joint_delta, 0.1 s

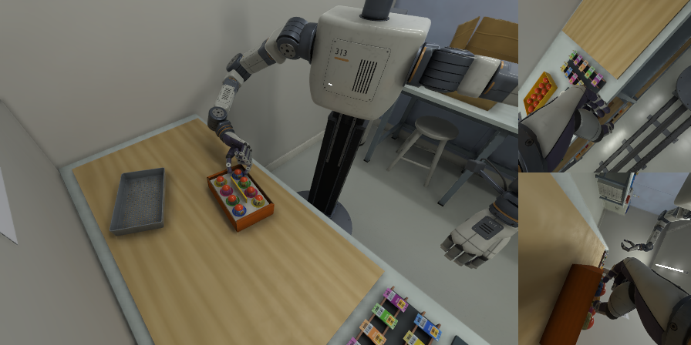R joints -27 54 1 116 122 -43 -161, 410 -237 78, 84 39 -39, -42 91 1, 26, tips 15 19 124, 15 75 126, 6 44 72, -10 41 63, -21 38 56. L joints 104 92 -115 120 84 -62 -2, 392 399 138, -27 16 -95, -82 48 31, 18, tips 15 -30 124, 21 -63 126, 4 -63 125, -13 -64 122, -28 -66 109. Torso joints 738. Base. Camera 897 130 688, -61 -35 -71, -52 86 2

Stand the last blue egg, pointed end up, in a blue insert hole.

R485518527526503506526501t500500500i500500500m500500502r500499502l500500502 L500500500500500500500501t500500500i500500500m500501500r500500500l500500500 B500500500
